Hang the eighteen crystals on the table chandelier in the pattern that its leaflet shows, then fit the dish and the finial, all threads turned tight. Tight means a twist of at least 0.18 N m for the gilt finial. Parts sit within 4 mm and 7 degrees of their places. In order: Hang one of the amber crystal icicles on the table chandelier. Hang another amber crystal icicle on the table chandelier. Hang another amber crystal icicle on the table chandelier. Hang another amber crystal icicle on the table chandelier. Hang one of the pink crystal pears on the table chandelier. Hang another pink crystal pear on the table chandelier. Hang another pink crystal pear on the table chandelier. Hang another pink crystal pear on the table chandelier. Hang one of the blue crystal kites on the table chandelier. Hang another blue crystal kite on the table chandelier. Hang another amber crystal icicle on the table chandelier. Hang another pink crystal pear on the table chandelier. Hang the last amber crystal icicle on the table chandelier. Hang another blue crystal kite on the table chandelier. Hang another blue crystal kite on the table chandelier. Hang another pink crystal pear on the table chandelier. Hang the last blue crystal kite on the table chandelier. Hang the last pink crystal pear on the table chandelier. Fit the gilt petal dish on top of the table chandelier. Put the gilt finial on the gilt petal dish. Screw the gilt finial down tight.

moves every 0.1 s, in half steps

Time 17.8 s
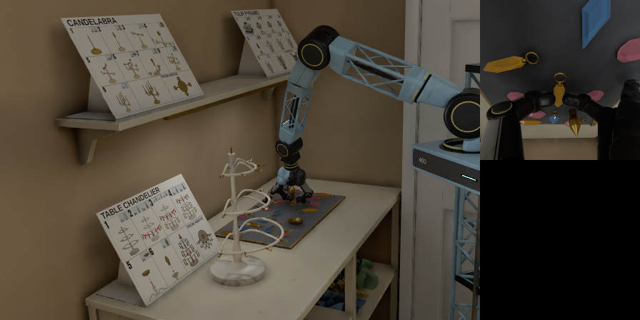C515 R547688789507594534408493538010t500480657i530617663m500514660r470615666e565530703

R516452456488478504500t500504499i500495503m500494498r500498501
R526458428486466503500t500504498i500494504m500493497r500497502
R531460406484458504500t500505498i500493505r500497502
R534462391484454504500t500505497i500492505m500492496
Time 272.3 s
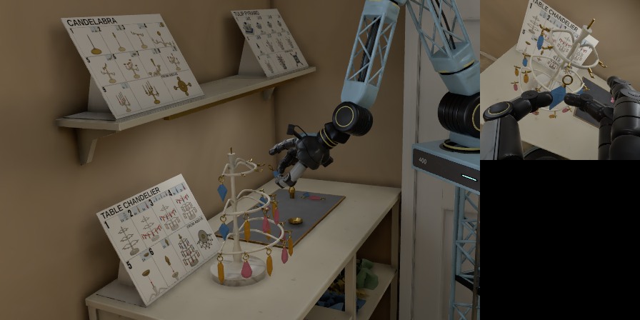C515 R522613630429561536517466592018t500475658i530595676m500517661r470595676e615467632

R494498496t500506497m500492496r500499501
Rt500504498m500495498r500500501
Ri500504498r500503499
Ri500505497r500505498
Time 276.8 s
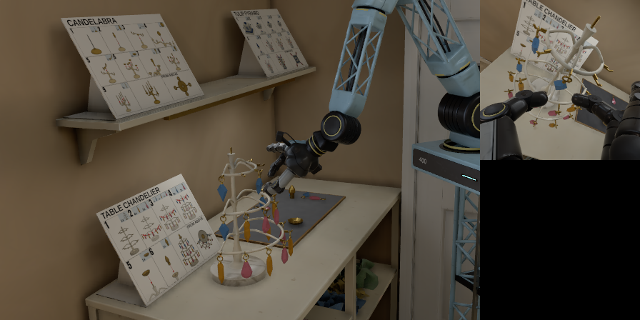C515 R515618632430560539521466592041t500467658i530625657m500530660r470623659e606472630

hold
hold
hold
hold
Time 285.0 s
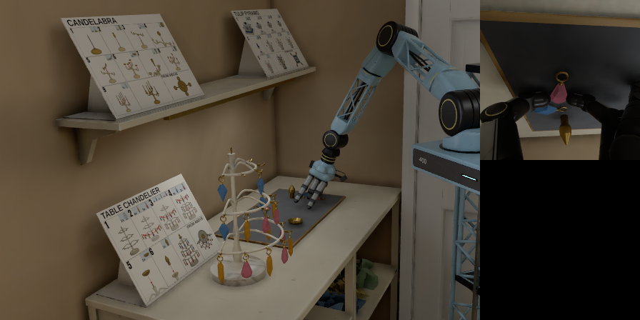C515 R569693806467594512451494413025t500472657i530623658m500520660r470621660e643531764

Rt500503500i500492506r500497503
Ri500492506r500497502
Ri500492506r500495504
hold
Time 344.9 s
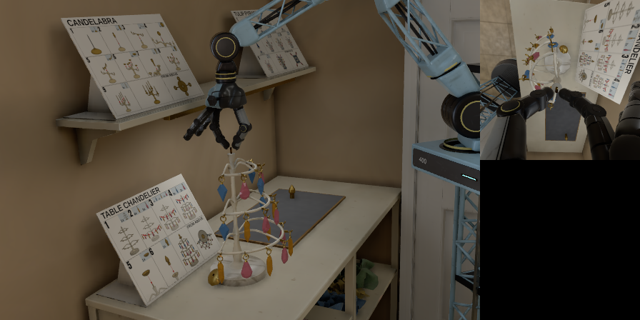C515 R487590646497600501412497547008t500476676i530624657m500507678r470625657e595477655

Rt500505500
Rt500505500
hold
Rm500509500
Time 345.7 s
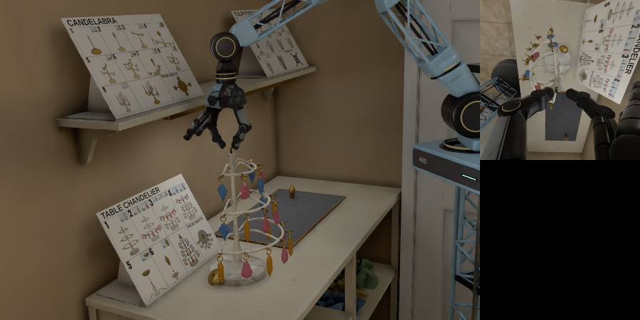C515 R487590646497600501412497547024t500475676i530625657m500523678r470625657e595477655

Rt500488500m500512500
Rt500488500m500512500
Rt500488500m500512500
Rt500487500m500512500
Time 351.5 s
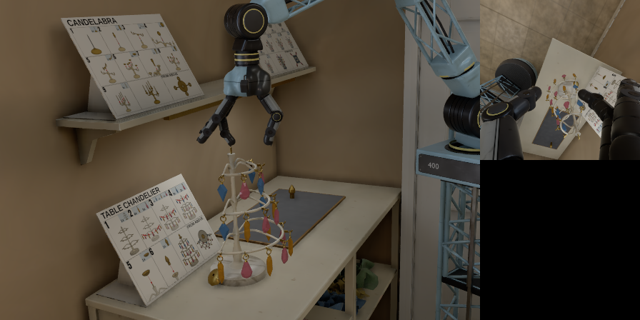C515 R504573575497600500401497511069t500453676i530613667m500545678r470620662e607474624

R500498500 B500500580
R502498498 B500500582
B500500584
R502500500500498500500 B501500584
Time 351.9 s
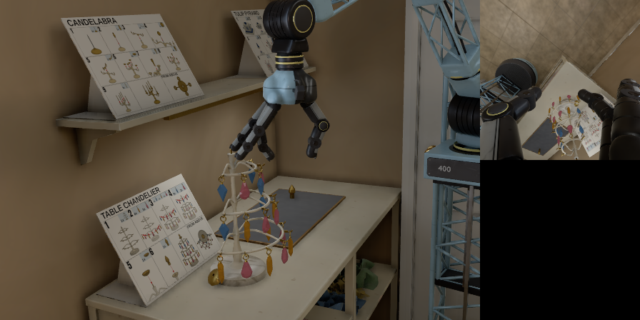C515 R528573537497600500401497488069t500453676i530613667m500545678r470620662e616474608

B501500585
B500500584
B500500583
B500500581
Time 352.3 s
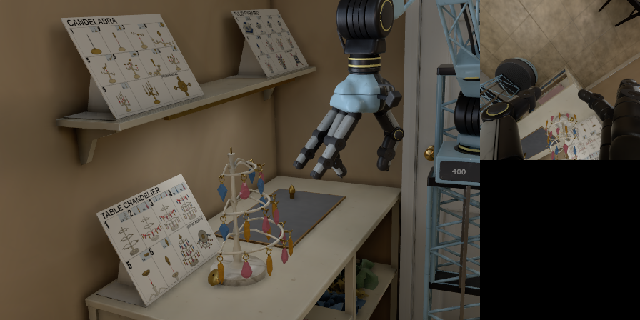C515 R560573503497600499407497464069t500453676i530613667m500545678r470620662e629474594

B500500578
B500500575
R499498502 B500500571
B500500567
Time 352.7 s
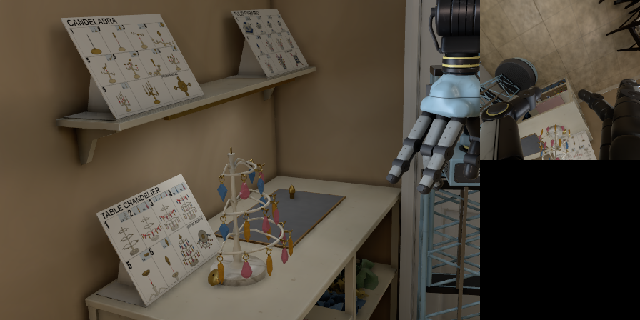C515 R596573481497600499417497445069t500453676i530613667m500545678r470620662e643474584

B500500562
R499500502 B500500556
B500500550
R497500500 B500500544
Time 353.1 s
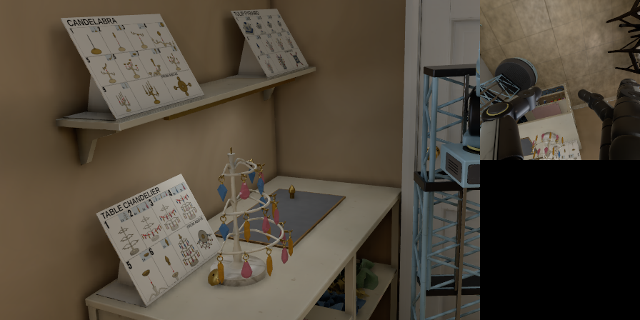C515 R626573469498600498427497432069t500453676i530613667m500545678r470620662e656474579

R497500500 B500500537
B500500530
R499500501500502500500 B500500523
R499500501 B500500515
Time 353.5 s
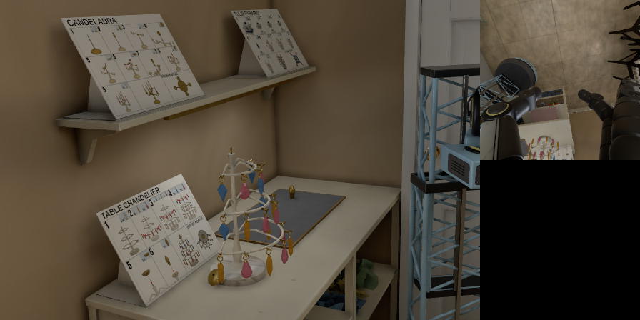C515 R642573465498600498433497426069t500453676i530613667m500545678r470620662e663474577

R496500501 B500500507
B502500499
B506500491
B510499481
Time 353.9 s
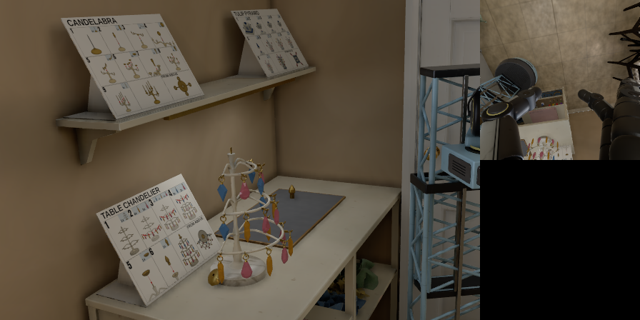C515 R643573464498600498433497426069t500453676i530613667m500545678r470620662e663474576

B515499472
R497500500 B520499464
R497500500 B525499457
B529498449
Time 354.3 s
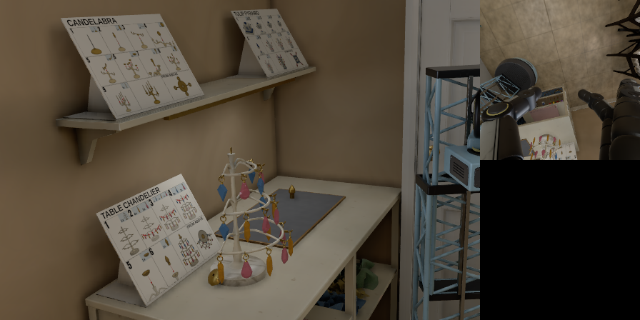C515 R624573461497600498426497433069t500453676i530613667m500545678r470620662e655474570

R497500500 B532498442
B536498436
R497500500 B539497431
B541497425
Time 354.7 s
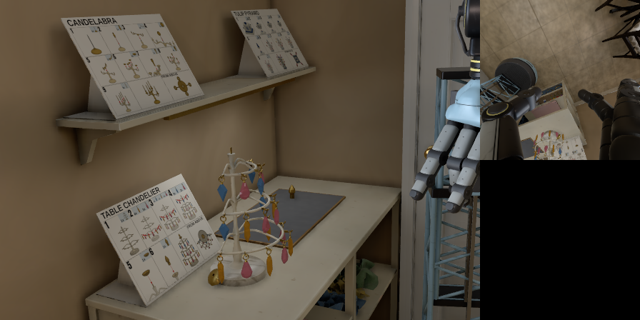C515 R589573461497600499415497448069t500453676i530613667m500545678r470620662e640474562

B542497423
B544496421
B545496419
R497500501 B545496420
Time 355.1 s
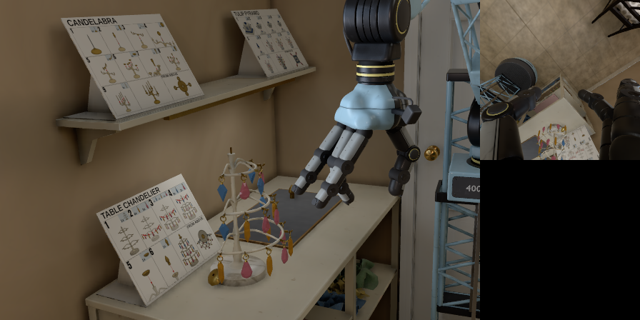C515 R546573469497600499405497469069t500453676i530613667m500545678r470620662e619474556

B544496422
B543496422
B541497426
B539497430
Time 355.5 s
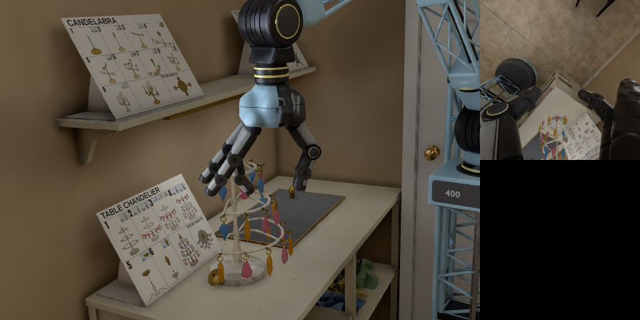C515 R507573486497600500400497491069t500453676i530613667m500545678r470620662e598474555

R502500500 B537497434
B533497440
R500500500 B529498448
B525498456
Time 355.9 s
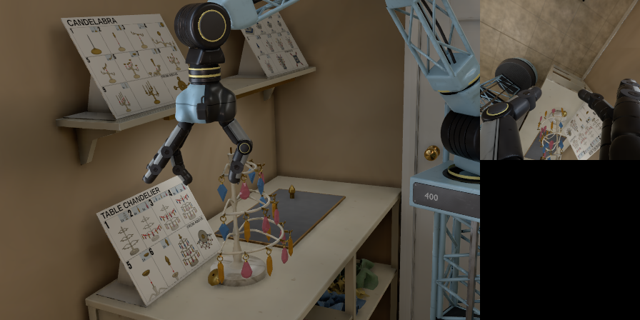C515 R480573506497600500400497509069t500453676i530613667m500545678r470620662e581474557

R504498498 B521499464
B517499472
B512499480
R502498500 B506499487
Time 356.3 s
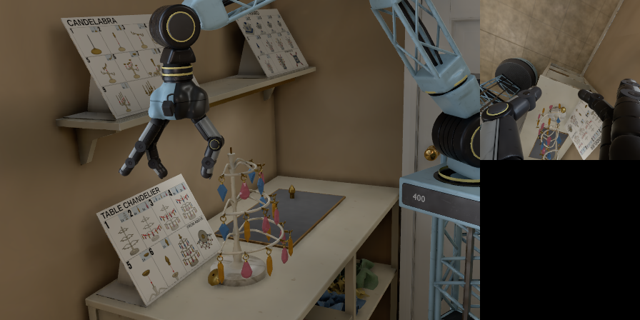C515 R467573517497600501402497517069t500453676i530613667m500545678r470620662e573474559

R504498497
hold
hold
hold
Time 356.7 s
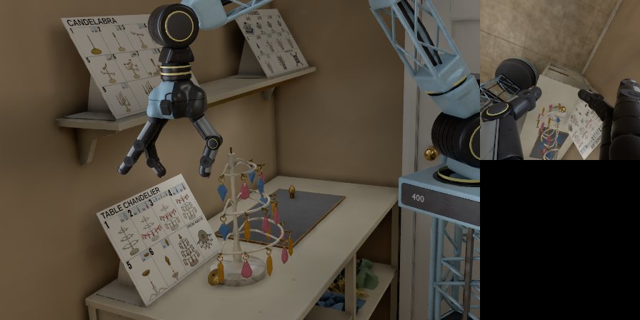C515 R467573517497600501402497518069t500453676i530613667m500545678r470620662e572474559

hold
hold
hold
hold
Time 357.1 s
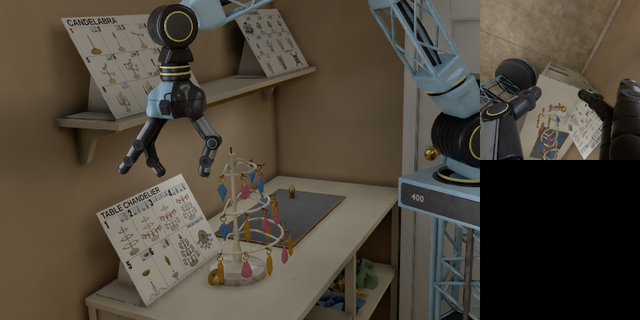C515 R467573518497600501402497518069t500453676i530613667m500545678r470620662e572474560

Ri500502498r500498501 B500500500
Ri500501500r500494505
Ri500498501
Ri500494504r500494504
Rr500494504
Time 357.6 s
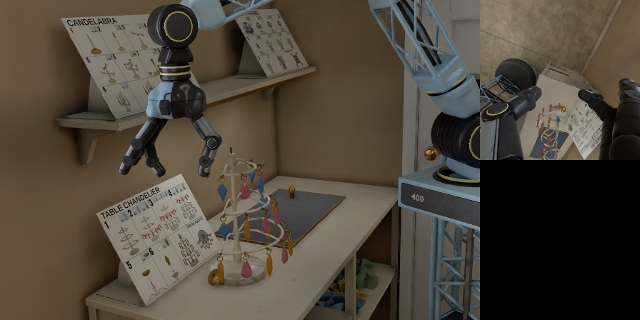C515 R467573518497600501402497518069t500453676i530611668m500545678r470614666e572474560

Ri500494504r500494504
Ri500494504r500494504
Ri500493504r500494504
Ri500493504r500494504
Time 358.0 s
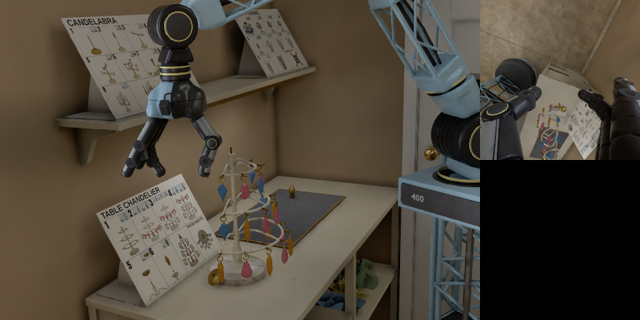C515 R467573518497600501402497518069t500453676i530603673m500545678r470603674e572474560

Ri500493504r500493504
Ri500493503r500493504
Ri500493503r500493503
R500502502i500484507r500484507
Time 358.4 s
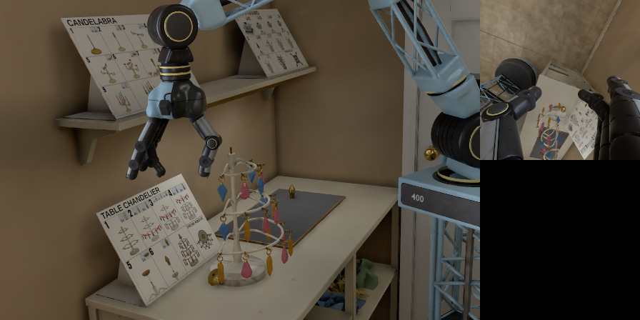C515 R467573518497600501402497518069t500453676i530594678m500545678r470594678e572474560

R500514510504504499500i500484506r500484507
R497530521508510499500i500483506r500483506
R494556539516520499500i500483505r500483505
R491578556524526498500i500483504r500483505
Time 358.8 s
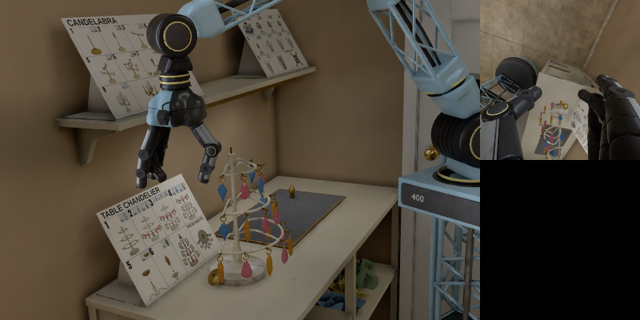C515 R466579523498600506403496525069t500453676i530576685m500545678r470572687e571475558

R491594568528532495500i500483503r500483504
R488598573527534493500i500483503r500483503
R488600575529534493500i500483502r500482502
R488598575529532491500i500483501r500482501
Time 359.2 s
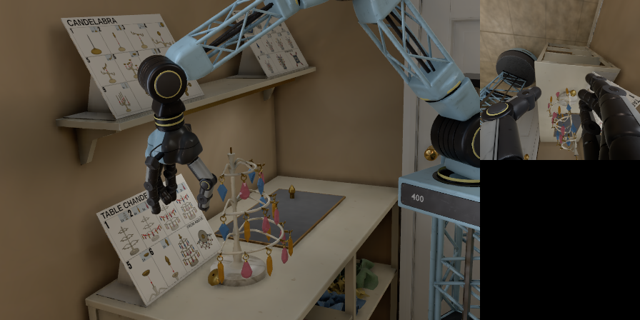C515 R464598538506597525411494546070t500452676i530555689m500545678r470551691e561483552

R488600573527530490500i500483500r500482500
R488600575526530488500i500483500r500482500
R488600577526530488500i500483499r500483499e422586484
R490598575524530486500i500483498r500483498
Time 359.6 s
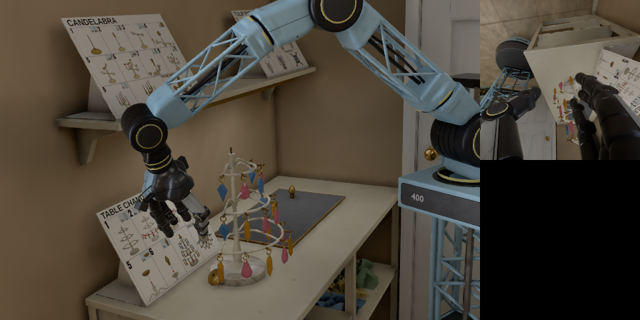C515 R462619553522590539423491563070t500452676i530535689m500545678r470530691e546499547

R490598575522530484500i500483497r500489498
R490598575521528482500i500483497r500491498
R491596570519526483500i500484496r500492498
R491592568517524483500i500484495r500492498e432616528
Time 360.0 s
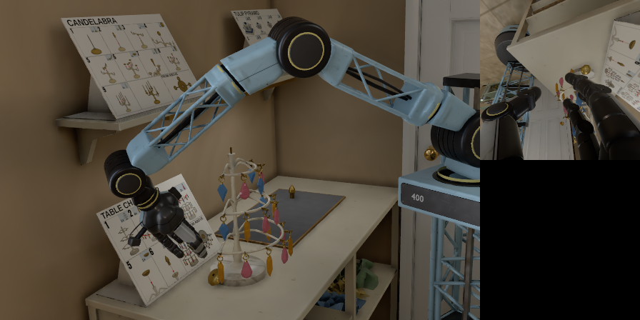C515 R461638568541580545436489576070t500452676i530515685m500545678r470517689e530522547

R493586566515524483500i500484494r500493498e437618539
R493586566514524484500i500485494r500495498
R495576554512520484500i500488494r500496498
R497560543508514487500i500492495r500496498
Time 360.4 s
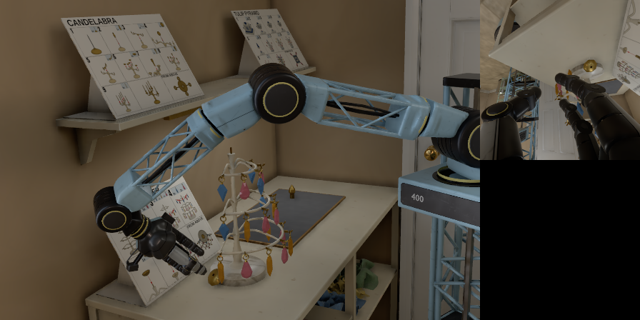C515 R460655581557569544449489585070t500452676i530498679m500545678r470509686e518546555

R497538531505510491500i500494496r500496498
R499522520503506495500i500495496r500496498
R499510508i500495496r500496498
Ri500496496r500496497
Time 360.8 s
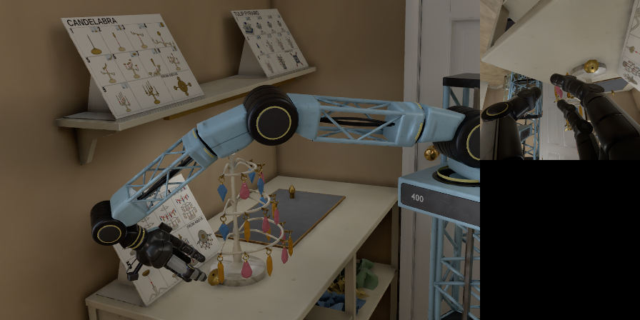C515 R459661586563565543453489587070t500452676i530491673m500545678r470505684e515557558

R500500500500500500500i500497496r500496497
Ri500497496r500496497
Ri500501498r500500498
Ri500503499r500507500
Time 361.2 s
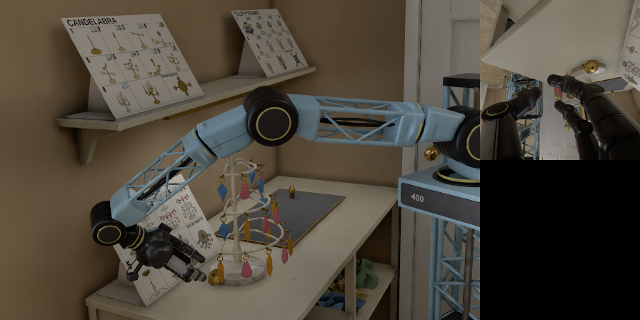C515 R459661586563565543453489587070t500452676i530487669m500545678r470500680e515557558

Ri500496495r500498497
Ri500494494r500492495
Ri500493494r500488494
Ri500495495r500490494
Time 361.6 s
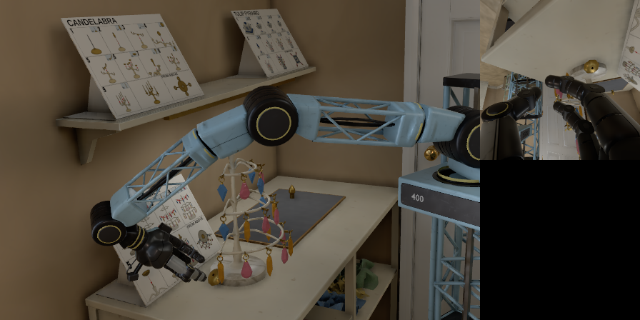C515 R459661586563565543453489587070t500452676i530483663m500545678r470495676e515557558

Ri500497495r500494495
Ri500498496r500496496
Ri500498496r500496496
Ri500498495r500496496
Ri500498495r500496496
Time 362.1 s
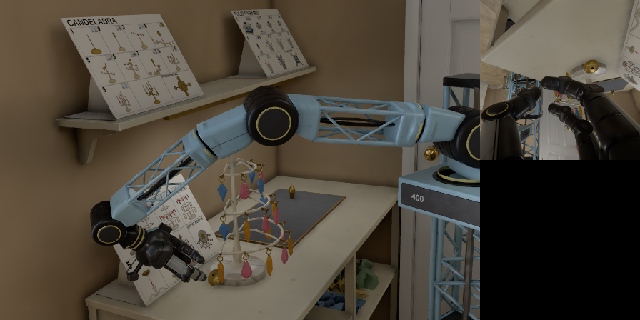C515 R459661586563565543453489587070t500453676i530479657m500545678r470487669e515557558

Ri500498495r500497496
Ri500498495r500497496
Ri500498495r500497496
Rt500506502i500500501m500498502r500499500
Rt500526505i500506516m500491506r500506510
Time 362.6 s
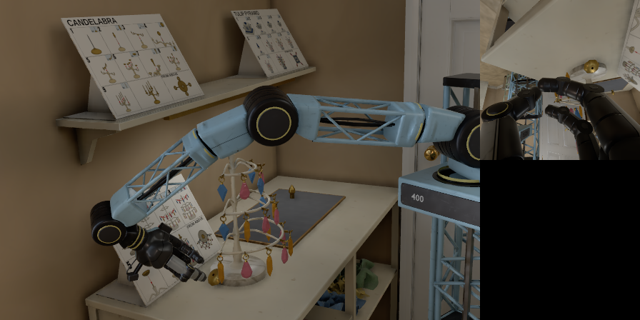C515 R459661586563565543453489587069t500453676i530476650m500545678r470483664e515557558

Rt500554502i500520531m500477510r500515518
Rt500575490i500531533m500470509r500523521
Rt500576477i500523521m500475505r500522515
hold
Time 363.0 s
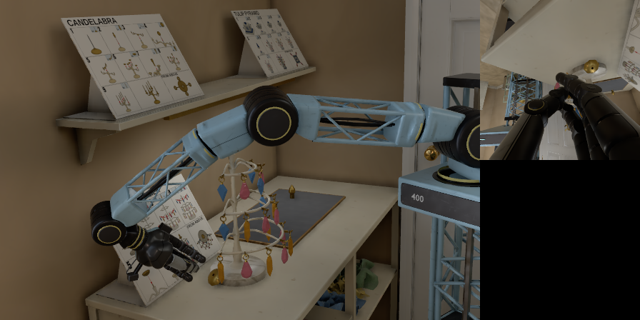C515 R459661586563565543453489587000t500513678i530504685m500528691r470506687e515557558

Rt500530484r500505502
Rt500520487i500502500m500477496r500500499
Rt500508493i500499491m500468486r500494490
Rt500492497i500500471m500472466r500492469
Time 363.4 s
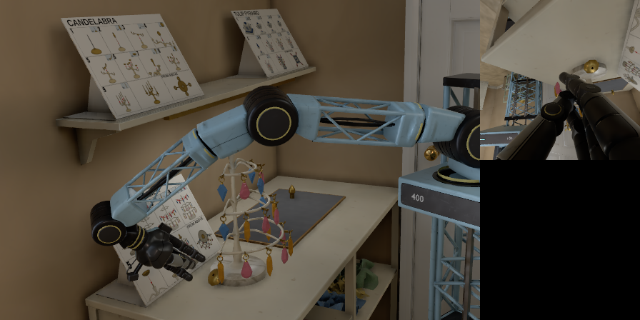C515 R459661586563565543453489587000t500521676i530506685m500535690r470508686e515557558

Rt500480499i500507452m500478449r500503451
Ri500511458m500483452r500510457
Rt500479505i500512473m500481458r500514476
Rt500493500m500492477r500508493
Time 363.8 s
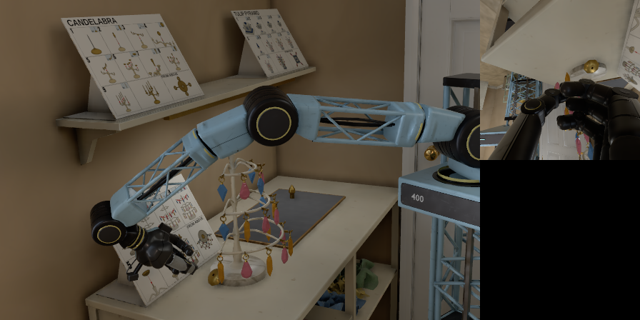C515 R459661586563565543453489587000t500504674i530511636m500517641r470509637e515557558

Rt500493500i500504496m500500493r500505497
Rt500497500m500499500r500503496
Rt500490500i500501499m500496503
Rt500487501
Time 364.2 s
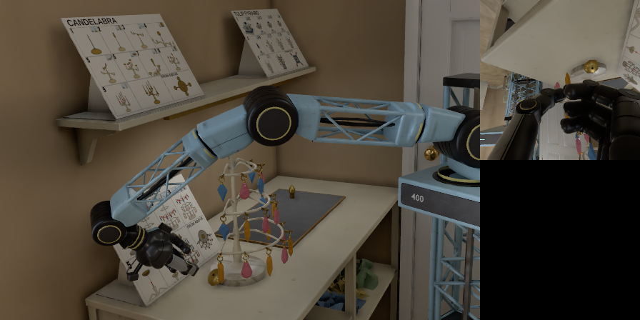C515 R459661586563565543453489587000t500499674i530514632m500516636r470514633e515557558

Rt500488501m500496503
Rt500488501m500498504
Rt500488500m500499504
Rt500488500m500500504
